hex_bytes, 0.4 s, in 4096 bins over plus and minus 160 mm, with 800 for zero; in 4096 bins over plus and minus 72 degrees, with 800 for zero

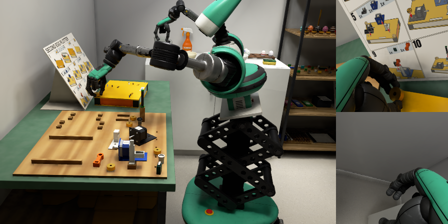R -24 326 1971, 0 100 0, -92 0 38, 40, tips 15 19 125, 23 74 126, 6 74 125, -10 40 66, -22 39 60. L -300 469 1336, 0 100 0, 85 0 52, 16, tips 14 -30 124, 24 -62 125, 6 -60 124, -10 -40 62, -21 -40 56. Base. Camera 1378, 1 38 92, 100 -3 0

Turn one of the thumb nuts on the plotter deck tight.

80080080080080080095B8008008008008008008008008008008008008008008008187EC8068007FDA34FD480081D8117F87FE8058017EB80A8017FA7DF7F87FB7E1800800800
